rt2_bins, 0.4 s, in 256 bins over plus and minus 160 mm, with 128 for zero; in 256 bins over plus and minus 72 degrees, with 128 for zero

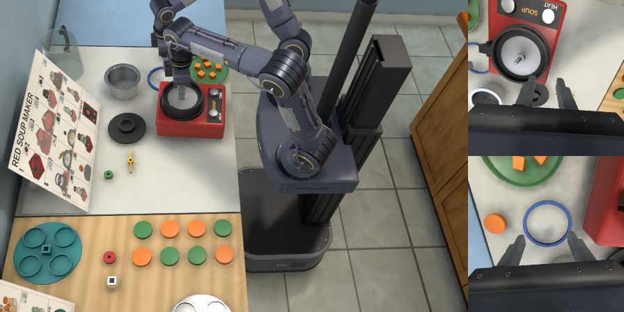R 501 -246 959, -1 0 -100, -8 100 0, 70. L 448 11 1092, 0 0 -100, -8 100 0, 34. Base. Camera 442 945 2168, -11 -54 -83, -99 6 9

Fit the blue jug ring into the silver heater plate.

0 133 131 101 128 128 128 93 134 203 108 128 128 128 177 128 128 128
